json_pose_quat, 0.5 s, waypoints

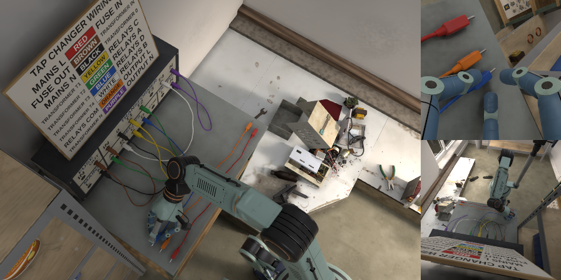R 468 126 31, -7 69 -72, 83 44 34, 26, tips 0 -21 146, 18 10 147, -18 10 147. Base. Camera 298 244 1246, 16 -36 -92, -84 -54 7
{"arm": {"position": [0.468, 0.126, 0.031], "rotation": [0.204, -0.424, -0.825, -0.313], "gripper": 0.026, "thumb": [0.000, -0.021, 0.146], "index": [0.018, 0.010, 0.147], "middle": [-0.018, 0.010, 0.147]}, "base": [0.000, 0.000, 0.000]}

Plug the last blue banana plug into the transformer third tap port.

{"arm": {"position": [0.469, 0.128, 0.015], "rotation": [0.203, -0.424, -0.825, -0.313], "thumb": [0.000, -0.021, 0.147], "middle": [-0.018, 0.011, 0.147]}}
